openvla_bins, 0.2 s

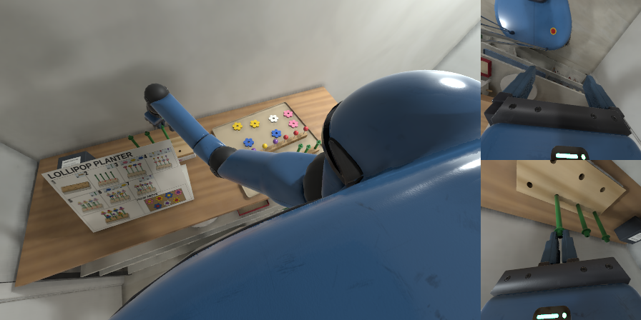R -350 -157 819, -35 24 91, -57 71 -41, 11. L -238 463 600, 0 50 87, -82 50 -29, 94. Base. Camera 824, 0 -50 -87

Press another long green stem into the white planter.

128 131 133 128 128 128 1 128 128 128 128 128 128 255 128 128 128
